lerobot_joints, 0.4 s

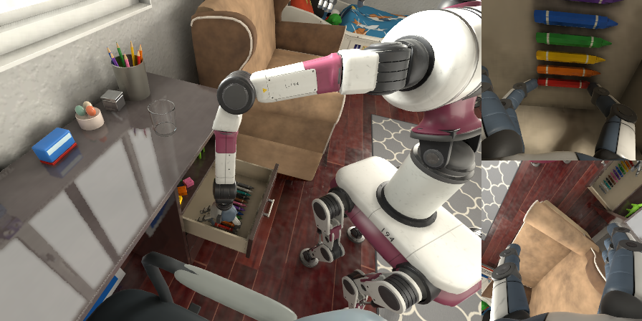R joints 170 2 79 82 138 91 165, 520 76 702, 0 0 -100, 0 100 0, 126, tips 0 -75 145, 23 74 147, 0 74 147, -23 74 147. L joints 100 55 3 81 -77 15 67, 298 581 17, 1 0 -100, -71 -71 -1, 75, tips 0 49 145, 23 -101 130, 0 -44 146, -23 -102 130. Torso joints 46. Camera -183 797 905, 62 -35 -70, -43 -90 6
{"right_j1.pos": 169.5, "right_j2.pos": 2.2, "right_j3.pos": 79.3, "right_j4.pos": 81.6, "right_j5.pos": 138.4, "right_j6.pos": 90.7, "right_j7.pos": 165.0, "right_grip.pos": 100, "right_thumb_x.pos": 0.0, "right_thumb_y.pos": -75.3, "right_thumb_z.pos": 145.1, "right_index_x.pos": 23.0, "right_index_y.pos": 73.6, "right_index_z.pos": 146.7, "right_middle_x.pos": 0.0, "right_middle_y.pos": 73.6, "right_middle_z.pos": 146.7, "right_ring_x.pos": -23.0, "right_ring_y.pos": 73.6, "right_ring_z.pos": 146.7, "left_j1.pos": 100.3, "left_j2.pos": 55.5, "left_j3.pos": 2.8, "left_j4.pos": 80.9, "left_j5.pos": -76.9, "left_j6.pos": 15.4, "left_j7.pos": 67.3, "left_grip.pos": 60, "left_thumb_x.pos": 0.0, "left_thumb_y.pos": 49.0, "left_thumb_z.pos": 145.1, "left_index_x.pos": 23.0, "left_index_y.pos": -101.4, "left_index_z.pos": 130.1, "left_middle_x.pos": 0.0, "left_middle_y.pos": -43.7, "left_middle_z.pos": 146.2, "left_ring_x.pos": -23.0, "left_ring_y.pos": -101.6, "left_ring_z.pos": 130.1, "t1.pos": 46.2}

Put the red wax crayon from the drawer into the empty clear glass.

{"right_j1.pos": 169.6, "right_j2.pos": 2.2, "right_j3.pos": 79.3, "right_j4.pos": 81.6, "right_j5.pos": 138.4, "right_j6.pos": 90.7, "right_j7.pos": 165.0, "right_grip.pos": 100, "right_thumb_x.pos": 0.0, "right_thumb_y.pos": -75.3, "right_thumb_z.pos": 145.1, "right_index_x.pos": 23.0, "right_index_y.pos": 73.6, "right_index_z.pos": 146.8, "right_middle_x.pos": 0.0, "right_middle_y.pos": 73.6, "right_middle_z.pos": 146.8, "right_ring_x.pos": -23.0, "right_ring_y.pos": 73.6, "right_ring_z.pos": 146.8, "left_j1.pos": 103.2, "left_j2.pos": 56.2, "left_j3.pos": 0.8, "left_j4.pos": 83.2, "left_j5.pos": -75.7, "left_j6.pos": 15.1, "left_j7.pos": 65.3, "left_grip.pos": 46, "left_thumb_x.pos": 0.0, "left_thumb_y.pos": 38.8, "left_thumb_z.pos": 145.0, "left_index_x.pos": 23.0, "left_index_y.pos": -91.4, "left_index_z.pos": 138.4, "left_middle_x.pos": 0.0, "left_middle_y.pos": -27.0, "left_middle_z.pos": 145.0, "left_ring_x.pos": -23.0, "left_ring_y.pos": -91.6, "left_ring_z.pos": 138.3, "t1.pos": 46.1}
